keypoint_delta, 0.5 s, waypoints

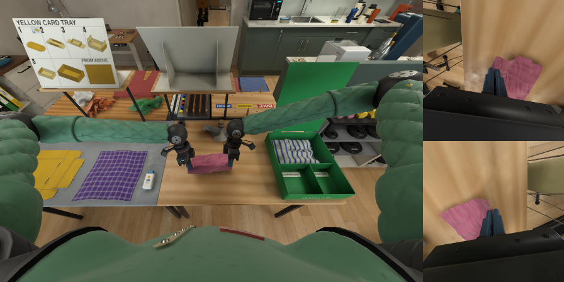R 96 652 353, -6 96 -29, 0 -29 -96, 3. L -108 649 331, 17 96 -24, 0 24 97, 2. Base. Head 0 52. Camera 762, 0 79 61, 100 0 0

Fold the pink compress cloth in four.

R498505559500494477500485470 L498504562501495474501486467 B500500500 E500499
